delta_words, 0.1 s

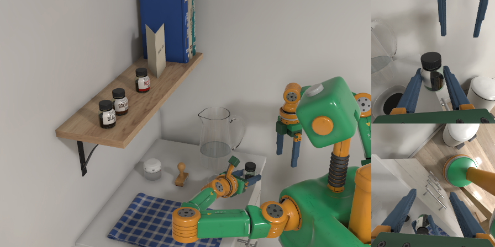R 306 879 1343, -1 100 -1, 41 -1 -91, 72. L 189 927 1315, 58 30 76, 79 3 -61, 42. Camera 1021, -1 49 87, 100 2 0

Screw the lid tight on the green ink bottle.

R right 26 up 3 away 7 tipright 1 L left 29 up 54 near 3 ccw 6 close 9
